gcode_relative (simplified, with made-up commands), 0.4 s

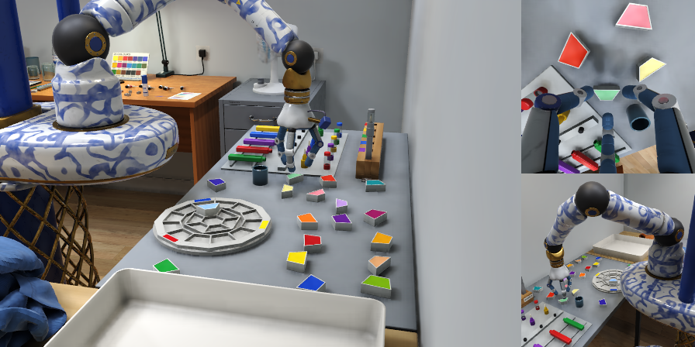R 471 205 836, -1 -1 -100, -90 -45 2, 47, tips 0 -32 146, 28 16 147, -27 15 147. Base. Camera 695 -977 1253, -24 91 -35, 97 25 -1

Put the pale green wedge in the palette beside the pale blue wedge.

G91 G1 X1.5 Y1.8 Z-11.9 A0.1 B-0.3 C-0.5 S46.9
